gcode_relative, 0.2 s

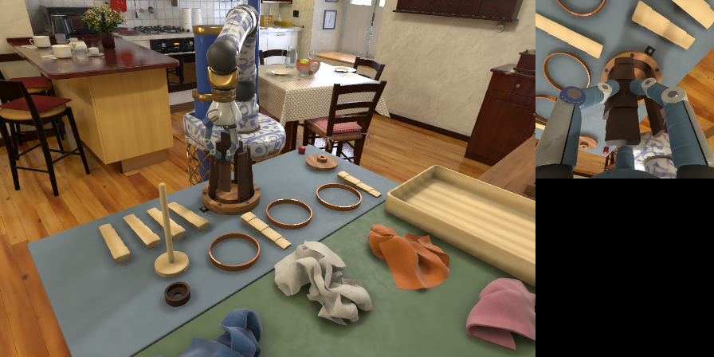R 456 -360 199, 1 -1 -100, -100 0 -1, 16, tips 0 -17 146, 14 8 146, -13 8 147. Base. Camera 1162 -840 598, -65 59 -49, 66 75 4

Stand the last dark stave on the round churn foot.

G91 G1 X-13.3 Y-5.3 Z-25.3 A0.0 B-0.2 C-2.0 S1.1
